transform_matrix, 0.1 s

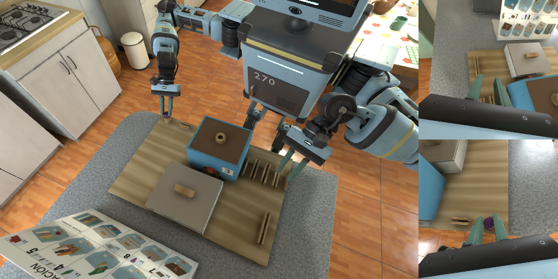R 425 -334 72, 55 29 -78, 45 -89 -2, 22. L 473 193 212, 66 -9 -74, -13 -99 0, 26. Base. Camera 780 165 743, -43 -33 -84, -58 81 -2
right matrix: 0.699 0.452 0.553 0.425 0.344 -0.892 0.294 -0.334 0.627 -0.015 -0.779 0.072; gripper: 0.022
left matrix: 0.737 -0.134 0.662 0.473 -0.099 -0.991 -0.090 0.193 0.668 0.001 -0.744 0.212; gripper: 0.026
base: 0.000 0.000 0.000

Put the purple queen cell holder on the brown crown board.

right matrix: 0.700 0.452 0.553 0.425 0.344 -0.892 0.294 -0.334 0.626 -0.016 -0.780 0.076; gripper: 0.000
left matrix: 0.737 -0.133 0.662 0.473 -0.099 -0.991 -0.090 0.193 0.668 0.001 -0.744 0.212
